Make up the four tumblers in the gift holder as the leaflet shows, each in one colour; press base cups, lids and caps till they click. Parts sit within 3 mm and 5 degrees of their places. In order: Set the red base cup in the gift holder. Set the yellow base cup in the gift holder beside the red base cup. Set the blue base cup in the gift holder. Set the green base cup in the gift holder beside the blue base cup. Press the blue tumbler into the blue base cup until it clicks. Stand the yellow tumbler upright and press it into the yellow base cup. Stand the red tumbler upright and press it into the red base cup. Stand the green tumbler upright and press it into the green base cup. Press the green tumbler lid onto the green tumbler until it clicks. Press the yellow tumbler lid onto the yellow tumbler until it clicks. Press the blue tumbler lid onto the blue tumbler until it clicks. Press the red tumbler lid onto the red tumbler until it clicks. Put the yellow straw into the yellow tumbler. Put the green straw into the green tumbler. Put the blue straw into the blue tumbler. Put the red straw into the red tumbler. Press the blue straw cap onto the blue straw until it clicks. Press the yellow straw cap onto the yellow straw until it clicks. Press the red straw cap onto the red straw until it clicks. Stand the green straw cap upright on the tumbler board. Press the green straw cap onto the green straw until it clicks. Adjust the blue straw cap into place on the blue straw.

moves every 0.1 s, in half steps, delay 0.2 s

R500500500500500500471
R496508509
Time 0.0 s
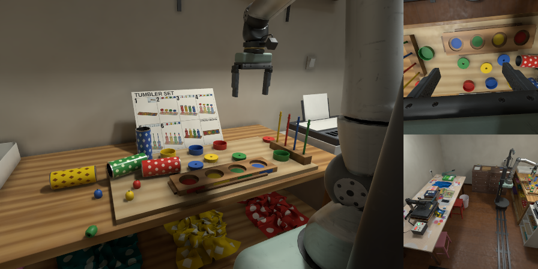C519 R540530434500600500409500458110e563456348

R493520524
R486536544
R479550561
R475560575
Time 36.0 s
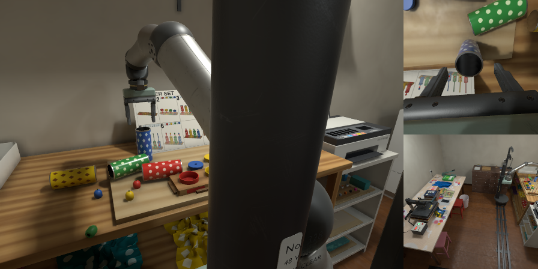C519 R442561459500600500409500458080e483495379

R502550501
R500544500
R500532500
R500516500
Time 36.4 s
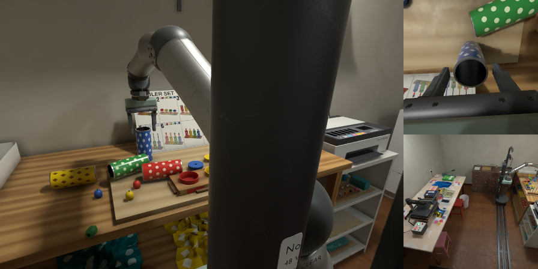C519 R442572460500600500409500458075e483497380

hold
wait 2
R500500500500500500460
R500500500500500500460
R500500500500500500460
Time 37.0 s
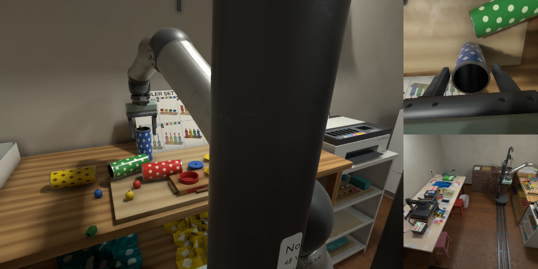C519 R442575460500600500409500458075e482498381

R500500500500500500490
R500494500500500500490
R500484500500500500490
R506464499
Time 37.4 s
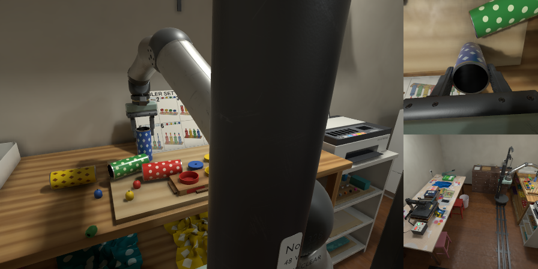C519 R442575460500600500409500458057e482498381

R518444498
R543440494e519462479
R574456488
R593474484
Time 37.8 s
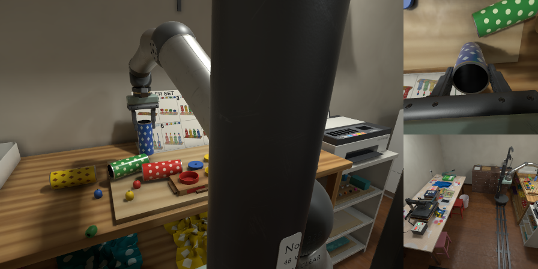C519 R445566460500600500409500458057e484495379

R601484485
R601488485498502499500
R601490485
R601490485
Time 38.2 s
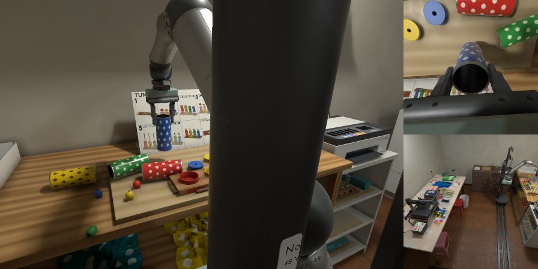C519 R466560456500600500409500458057e493483373

R601490485
R601492485
R601492485
R601490485
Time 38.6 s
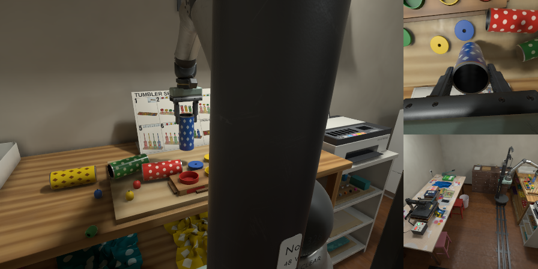C519 R488558453500600500409500458057e503475368

R601490485
R601492485
R601492485
R601492485
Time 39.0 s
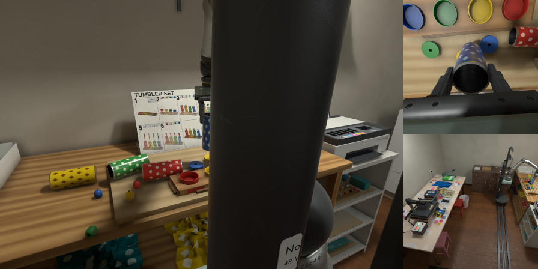C519 R508557449500600500409500458057e512470364

R601490485
R601492485
R601496485
R592508486
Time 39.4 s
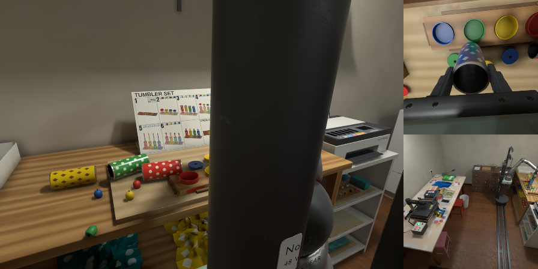C519 R533555445500600500409500458057e520467361

R581526488
R555534492
R525530495
R504518498
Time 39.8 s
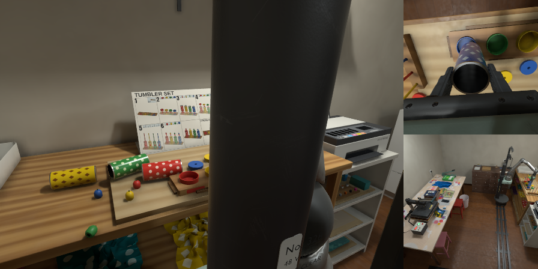C519 R551558443500600500409500458057e527467362

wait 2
R500500500
hold
R500504500502500501500
R500512500503500502500
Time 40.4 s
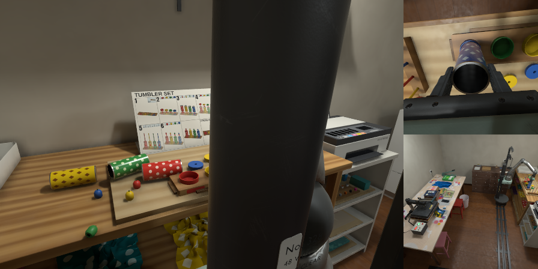C519 R554562442500600500409500458057e527468363

R502518501
R502520501
R500518500
R500512500
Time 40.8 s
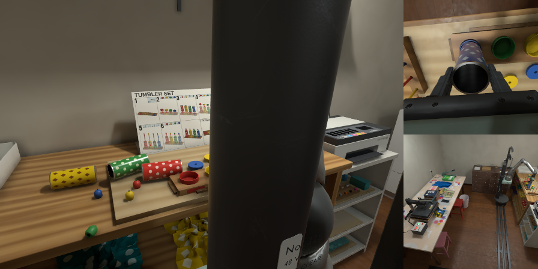C519 R554564442499600501409500458057e528468364

R500506500
R500502500
hold
hold
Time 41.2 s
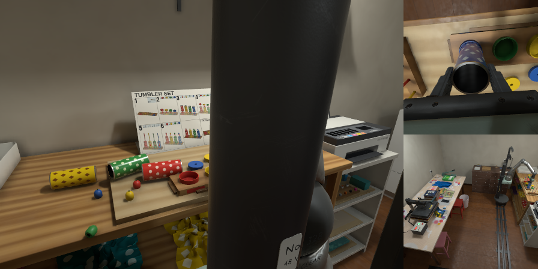C519 R554568442499600501409500458057e528469365

R500508500
R500518500
R500522500
R500522500e493504510
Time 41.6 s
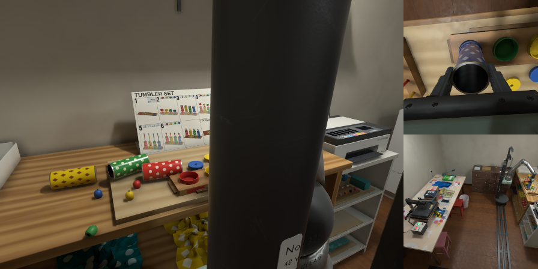C519 R554569442499600501409500458057e528469365

R500522500e493506510
R500528500
R498528499500500500500
R499526497
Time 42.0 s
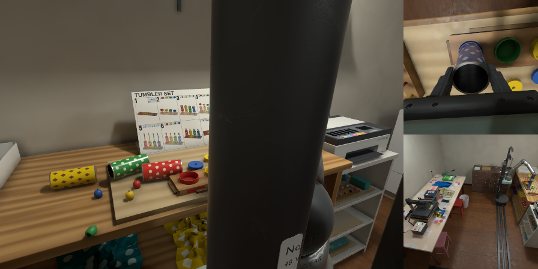C519 R554572442499600502409500459058e527470367

R501518498
R501506498
R501496498
R499488497
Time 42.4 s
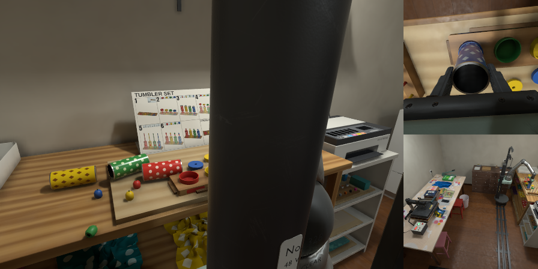C519 R554572442499600502409500459057e527470367

R500486500
R500492500
hold
hold
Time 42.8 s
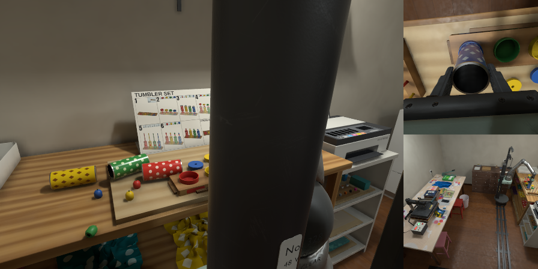C519 R554570442499600502409500459057e527469366

R500508500
R500514500
R500510500
hold
hold
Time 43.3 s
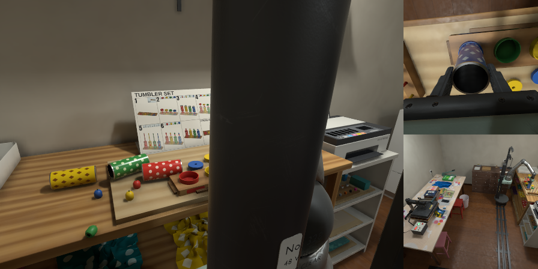C519 R554572442499600501409500459057e527470367

R500504500500500500517
hold
hold
hold
R500492500
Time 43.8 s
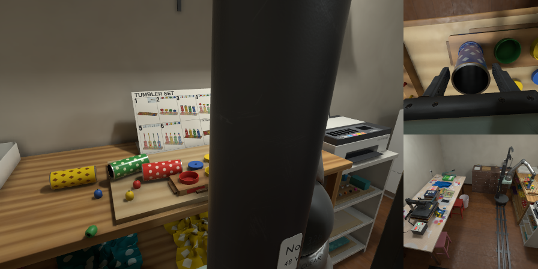C519 R554572442499600501409500459074e527470367

R500482500
R500466500
R497450501500502500500
R475446497500510500500
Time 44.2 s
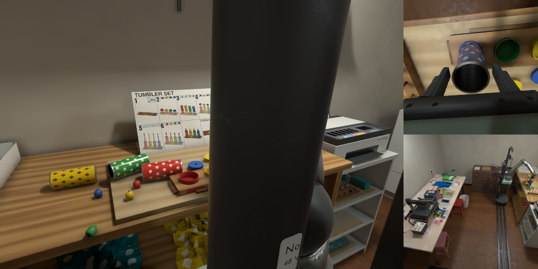C519 R554570442499600502409500459074e527469366

R436458490500520500500
R408478485500526500500
R398496483500528500500
R397508484500528500500
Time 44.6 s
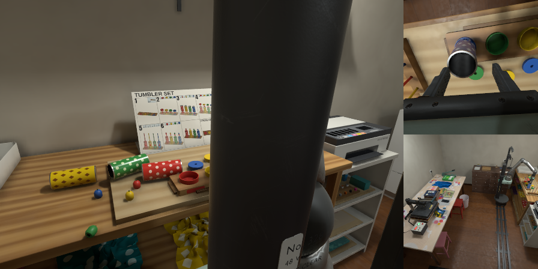C519 R550561442499600502407500464074e525466360

R395514486499526502500
R394514485499526502500
R395514483500528500500
R395512483500528500500
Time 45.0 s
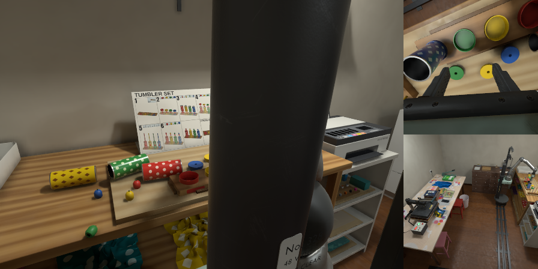C519 R527560438500600502401500484074e518464355

R397512484499528502500
R397514484499528502500
R395514483500528500500
R395514483500528500500e451512497
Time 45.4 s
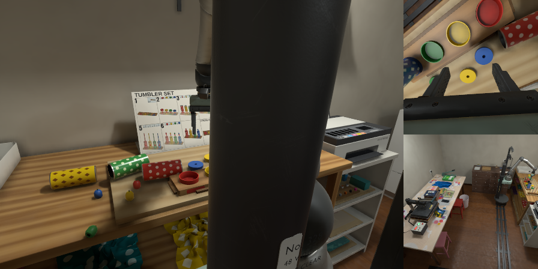C519 R501564434500600501400500508074e510465353

R397514484499528502500
R397514484499528502500
R395512483500528500500
R395512483500526500500
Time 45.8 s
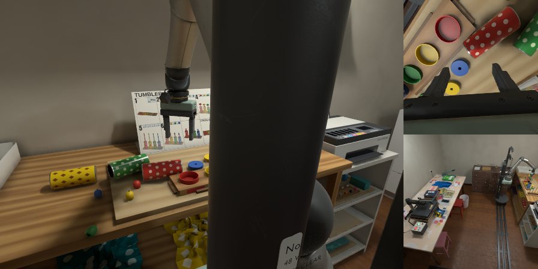C519 R478567431500600501404500529074e500467353

R397514484499526502500
R395514486499528502500
R397514484502528501500
R395514483502528501500
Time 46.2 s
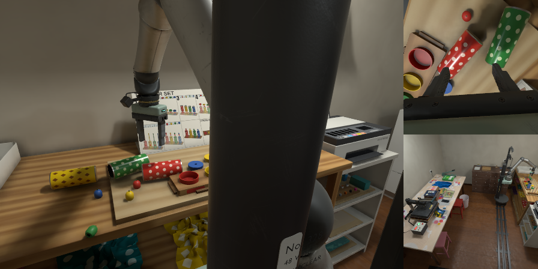C519 R454570427500600500413500548074e489472353

R397512484499528502500
R397514484499528502500
R397514484500526500500
R395514483500526500500
